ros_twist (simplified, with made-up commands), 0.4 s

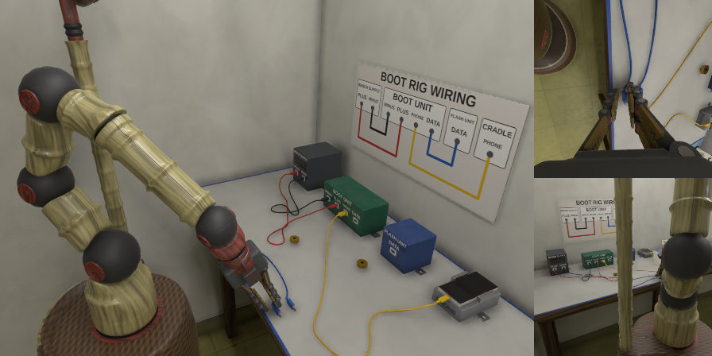R 402 -41 854, 35 20 -91, 81 43 41, 16. Base. Camera 413 -717 1529, -1 89 -45, 100 0 -2

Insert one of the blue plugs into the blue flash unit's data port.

twist: {linear: {x: 0.002, y: -0.003, z: -0.005}, angular: {x: 0.00, y: 0.00, z: 0.00}}
gripper: {position: 0.016}
cmd_vel: {linear: {x: 0.000, y: 0.000}, angular: {z: 0.000}}
